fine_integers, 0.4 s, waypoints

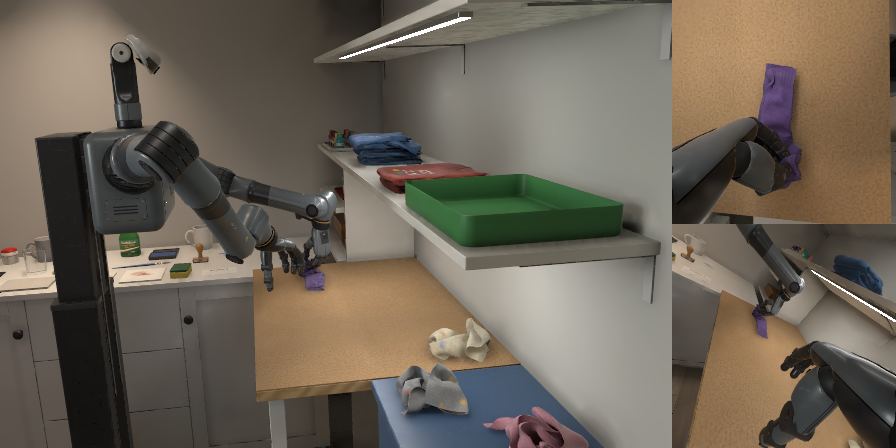R 401 -116 990, 9 14 -99, 58 80 17, 80, tips 17 -2 124, 28 95 124, 6 95 125, -17 95 121. L 511 385 888, -48 61 -63, -38 50 78, 0, tips 19 -49 119, 25 -64 124, 6 -57 125, -13 -57 121. Base. Camera 336 -1633 1463, 14 97 -22, 99 -15 -4
40070,-11589,99043,9546,29338,2524,8022,1692,-176,12378,2798,9486,12435,560,9507,12474,-1690,9499,12107,51145,38452,88836,8373,-24661,-11674,0,1873,-4859,11937,2511,-6426,12352,560,-5680,12459,-1347,-5710,12118,0,0,0

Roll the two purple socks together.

40055,-11590,99045,9550,29324,2555,7986,1704,-168,12381,2836,9411,12506,560,9511,12439,-1688,9517,12106,51453,37872,88459,7990,-23978,-12830,0,2078,-6586,11015,2415,-5170,11942,560,-4789,12003,-1355,-5705,12121,4,0,-2
